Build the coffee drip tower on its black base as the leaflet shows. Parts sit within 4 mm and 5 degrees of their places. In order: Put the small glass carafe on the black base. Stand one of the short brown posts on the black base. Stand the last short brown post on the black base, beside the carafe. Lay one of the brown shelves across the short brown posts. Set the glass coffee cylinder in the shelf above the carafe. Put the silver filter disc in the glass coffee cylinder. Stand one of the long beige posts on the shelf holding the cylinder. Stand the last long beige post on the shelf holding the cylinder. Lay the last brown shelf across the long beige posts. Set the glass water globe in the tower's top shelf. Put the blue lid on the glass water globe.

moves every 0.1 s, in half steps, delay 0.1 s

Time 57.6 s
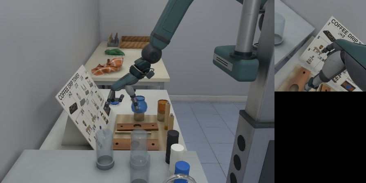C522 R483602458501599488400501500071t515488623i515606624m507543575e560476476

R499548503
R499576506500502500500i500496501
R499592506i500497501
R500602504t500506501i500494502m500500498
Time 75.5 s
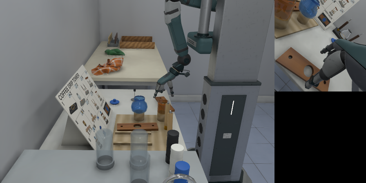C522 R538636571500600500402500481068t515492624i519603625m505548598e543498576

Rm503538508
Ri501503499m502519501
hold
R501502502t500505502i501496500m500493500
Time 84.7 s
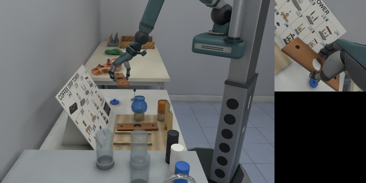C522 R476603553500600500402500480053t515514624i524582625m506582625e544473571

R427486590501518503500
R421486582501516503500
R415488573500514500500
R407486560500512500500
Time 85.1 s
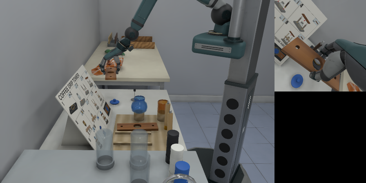C522 R461600571500600500400500493053t515514624i524582625m506582625e540476580

R400488549499508502500
R397490534501506503500
R394492522
R392496509
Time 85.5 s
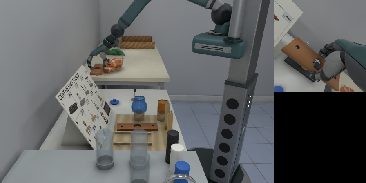C522 R440598581500600500400500500053t515514624i524582625m506582625e535486585

R396502504
R418508505
R444512509499502502500
R472508508
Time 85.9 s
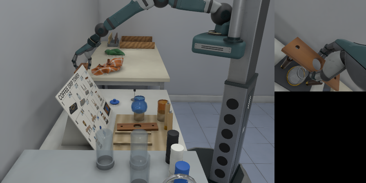C522 R420598583500600500400500501053t515514624i524582625m506582625e528506586

hold
hold
hold
hold
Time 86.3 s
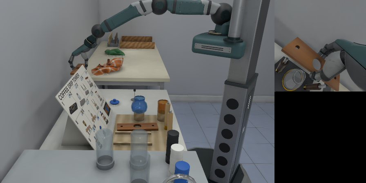C522 R416599584500600500400500502053t515514624i524582625m506582625e527513586

R513510500
R525522500
R530526499
R525520500
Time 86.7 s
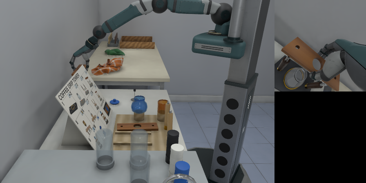C522 R418601584499600500400499501053t515514624i524582625m506582625e527510586

R516512501
R506506500
R502506501
R500510500
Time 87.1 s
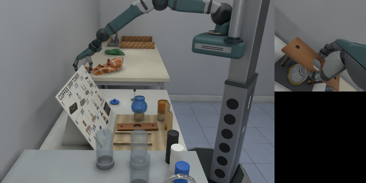C522 R422605584499600500400499501053t515514624i524582625m506582625e528508586

R500512500
R500512500
hold
hold
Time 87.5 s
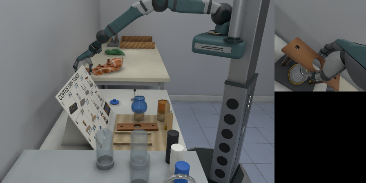C522 R422607583499600500400499501053t515514624i524582625m506582625e527510586

hold
R500500500
hold
R500508500
R500520500
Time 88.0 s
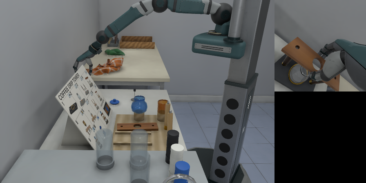C522 R422608583499600500400499501053t515514624i524582625m506582625e527510586

R500530500
R500532500
R502524501
R502512501
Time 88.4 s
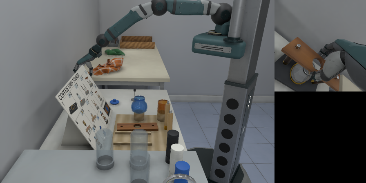C522 R422613583500600500400500501053t515514624i524582625m506582625e527515586

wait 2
Rt501515498i499492499m500492499
Rt500505500i500497500m500497500
Rt500499500i500501500m500501500
Rt500497500i500503500m500503500
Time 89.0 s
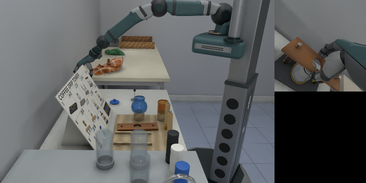C522 R422614583499600500400499501054t515513625i523582625m506583625e527516586

Rt500495500i500505500m500505500
Rt500487500i500512500m500512500
Rt500489500i500508500m500508500
Rt500494500i500504500m500504500
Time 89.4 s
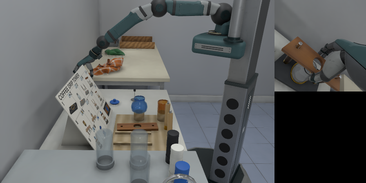C522 R422615583499600500400499501071t515505625i524591626m506591625e527516586

Rm500499500
hold
R500496500
R500482500
R505468497
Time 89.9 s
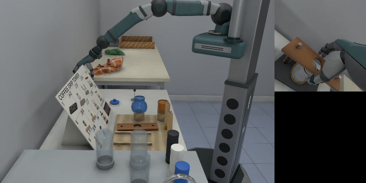C522 R422614583499600500400499501075t515502625i524592626m506592625e527516586

R523464488500498500500
R546468475500496500500
R572474460501494498500
R588482451501492498500
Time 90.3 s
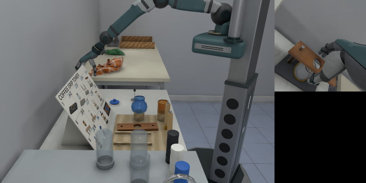C522 R429607580499600500400499500075t515502625i524592626m506592625e528505585

R596488445501490498500
R598492446501490498500
R598496444501490498500
R598498444500488500500
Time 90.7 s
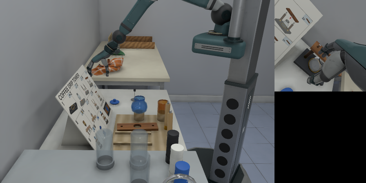C522 R448605569499600500400499493075t515502625i524592626m506592625e534488580

R596500443501488498500
R597502441501488498500
R599504442499486497500
R598504444501486498500
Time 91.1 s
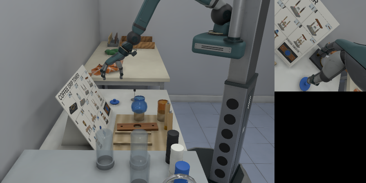C522 R469605558499600500401499484075t515502625i524592626m506592625e540477574

R596504443501484498500
R596506443501484498500
R597506441500484500500
R599508442498482499500
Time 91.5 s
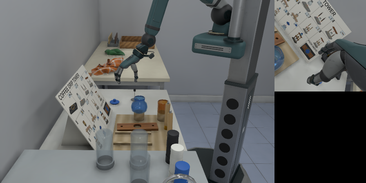C522 R489606547500600500404500472075t515502625i524592626m506592625e546472568

R599508442501480498500
R598512444501480498500
R596514443500478500500
R596516443500478500500
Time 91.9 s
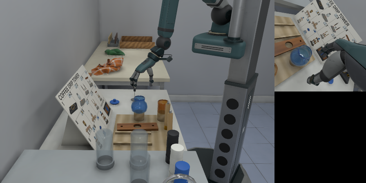C522 R507608537500600500408500461075t515502625i524592626m506592625e550469559

R594520442501476498500
R589522447501478498500
R573522456498480499500
R552518469498486499500
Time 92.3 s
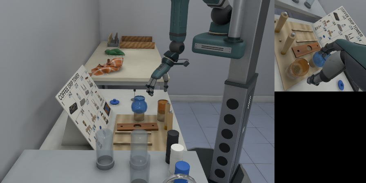C522 R526612526500600501416500446075t515502625i524592626m506592625e554471549

R529512482
hold
R503500497
hold
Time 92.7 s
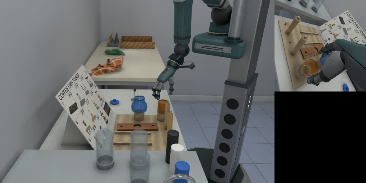C522 R533614522500600500419500441075t515502625i524592626m506592625e556474544

hold
hold
R497516501m500499500
R497532501t501507500i500497500m500496500
R497546501t500501500i500499500m500499500
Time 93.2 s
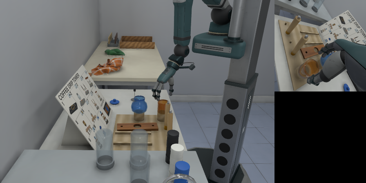C522 R533616522500600500419500441075t515502625i524592626m506592625e555474543

R497548501t501508500i500496500m500496500
R499542502t500500499i500498500m500499500
R500532500t500506500i500497500m500496500
R500518500t500498500i500499500m501500500
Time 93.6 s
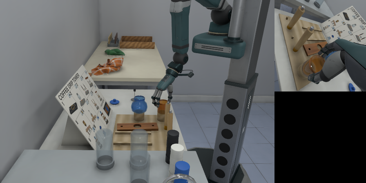C522 R532625522500600500419500441066t515507624i523589626m506588625e551484540

hold
Rm500501500
hold
Rt500504500i500496500m500495500
Rt500504500m500495500
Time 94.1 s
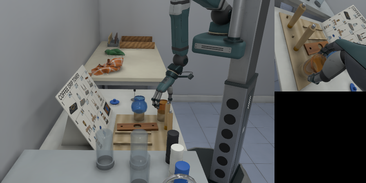C522 R532627522500600500419500441067t515506625i523588626m506588625e550486539

Ri500496500m500495500
Rt500503500i500495500m500495500
Rt500504500m500495500
Ri500495500m500495500
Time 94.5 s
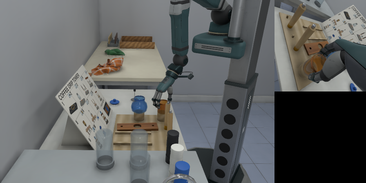C522 R532627522500600500419500441056t516510625i523582626m507581625e550486539

Rt500504500i500495500m500495500
Rt500499500i500495500m500499500
Ri500495500
Rt500507499i500498499m500496499
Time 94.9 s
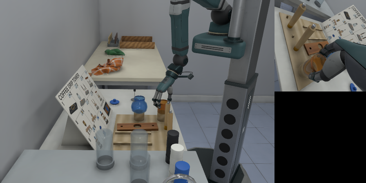C522 R532627522500600500419500441052t516511625i524577626m507578626e550486539

Rt501517498i500495499m500492498
Rt501524496i499492498m500490497
Rt501522497i499491499
Rt501522496i499489498m499488497
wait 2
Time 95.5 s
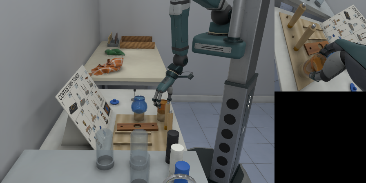C522 R532627522500600500419500441048t516514624i524577625m506577625e550486539

R500476500
R499452502500500500500
R493436508500502500500
R483434520500508500500
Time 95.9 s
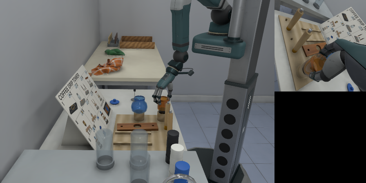C522 R532622522500600500419500441048t516514624i524577625m506577625e551481541

R459440541500516500500
R434448561500524500500
R418458570500526500500
R410466570500526500500
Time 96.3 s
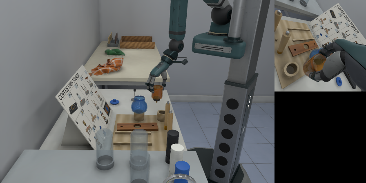C522 R522609531500600500412500452048t516514624i524577625m506577625e554470551

R407472566500526500500
R403472565500524500500
R401474565502522501500
R399474564502520501500
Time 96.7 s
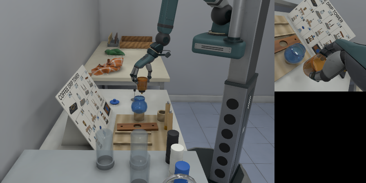C522 R503603544500600500405500468048t516514624i524577625m506577625e552466564

R399476560502518501500
R397476557499518502500
R397478557499516502500
R395478556502514501500
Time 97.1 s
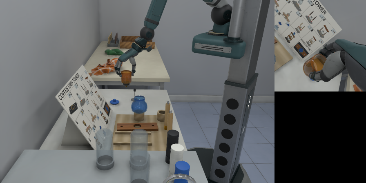C522 R482598556500600500402500481048t516514624i524577625m506577625e549466572

R396478554502512501500
R397480553499512502500
R395482550499512502500
R395484550499510502500
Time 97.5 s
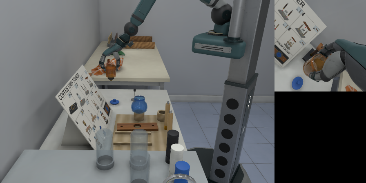C522 R460594566501600500400501490048t516514624i524577625m506577625e544472578

R395484550499510502500
R395486550499508502500
R396490548501508503500
R401496546499506502500
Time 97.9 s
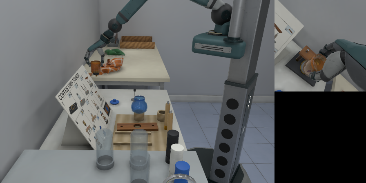C522 R441591575501600500400501497048t516514624i524577625m506577625e537482582

R419502537499506502500
R441506527499504502500
R470504515
R489500507
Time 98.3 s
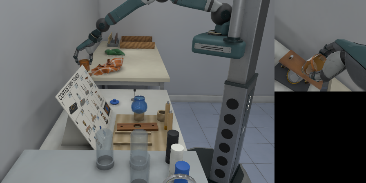C522 R423592583501600500400501501048t516514624i524577625m506577625e530497586

hold
hold
R498512499
R497522501500500500500
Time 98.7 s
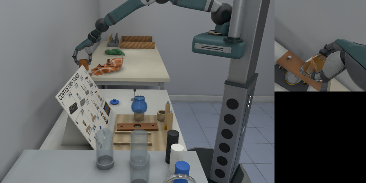C522 R422592583500600500400500501048t516514624i524577625m506577625e530499586

R497526501
R497522501
R500526500
R500526500
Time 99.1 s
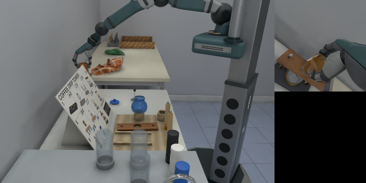C522 R421597584500600500400500501048t516514624i524577625m506577625e529503586

R500532500
R500530500
R502520501
hold
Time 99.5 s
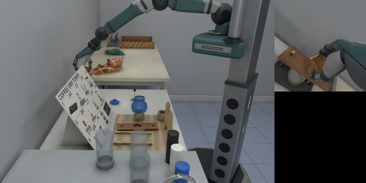C522 R421603584500600500400500501048t516514624i524577625m506577625e528508586

hold
R500502500
Rt500517498i499492499m501491498
Rt500506500i500497500m500497500
Rt500499500i500501500m500501500
Rt500497500i500503500m499503500
Rt500495500i500505500m500505500
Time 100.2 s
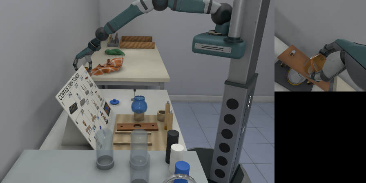C522 R421603584500600500400500501050t516512624i524577625m506578625e528508586

Rt500492500i500511500m500511500
Rt500494500i500509500m500508500
Rt500497500i500505500m500505500
hold
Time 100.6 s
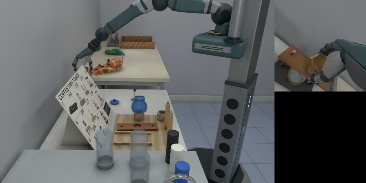C522 R422604584500600500400500501066t515505624i524587625m506587625e528508586

Rt500501500
R500496500
R500480500
R502462501
R512450502
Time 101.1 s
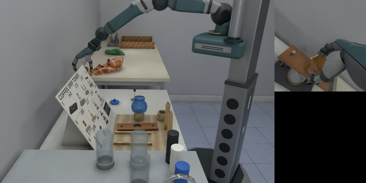C522 R421602583500600500400500501067t515506624i524588625m506588625e528507586

R527448502
R556458503
R583474504
R601492506
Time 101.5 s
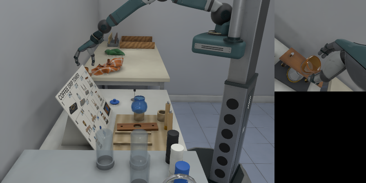C522 R427593584500600500400500501067t515506624i524588625m506588625e531494586

R606508505501502498500
R604522504
R602532504
R599540505501502498500
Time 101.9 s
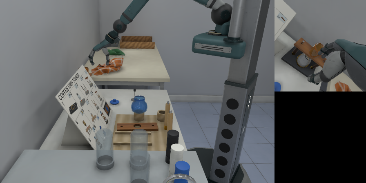C522 R448593585499600500400499502067t515506624i524588625m506588625e539478587

R597544506
R595550506
R591554504
R589558504500502500500
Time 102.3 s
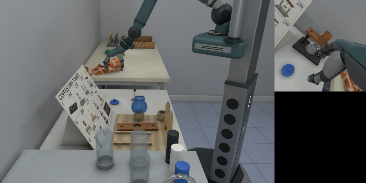C522 R469602586500600500400500503067t515506624i524588625m506588625e542473587

R587560505
R582562506499502497500
R575560503499502497500
R560550503
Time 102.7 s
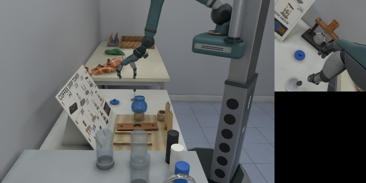C522 R487615587500600500400500504067t515506624i524588625m506588625e540477588

R543536503
R525518502500500500500
hold
R500500500
